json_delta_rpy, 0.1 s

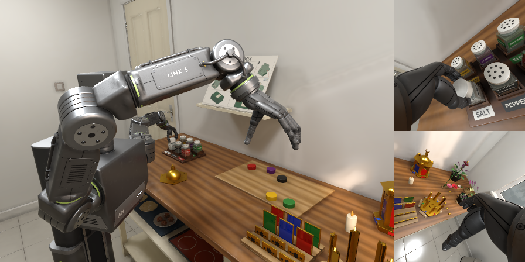R 567 -108 1299, 0 0 -100, 100 0 0, 81, tips 13 -10 103, 18 89 104, 3 90 105, -11 90 102, -24 88 86. L -67 851 951, -1 0 -100, -39 -92 0, 40, tips 13 -12 104, 20 -64 105, 5 -65 105, -8 -33 49, -18 -33 44. Base. Camera 570 -663 1491, -28 92 -29, 96 28 -5

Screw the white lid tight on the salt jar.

{"left": {"rotation": {"roll": -0.1, "pitch": 0.0, "yaw": 0.5}, "grip": 0.31, "thumb": {"thumb_x": 0.0, "thumb_y": 8.4, "thumb_z": 2.5}, "index": {"index_x": 0.9, "index_y": -4.7, "index_z": 1.3}, "middle": {"middle_x": 0.0, "middle_y": -4.7, "middle_z": 1.8}, "little": {"little_x": -0.3, "little_y": -1.0, "little_z": -0.3}}}
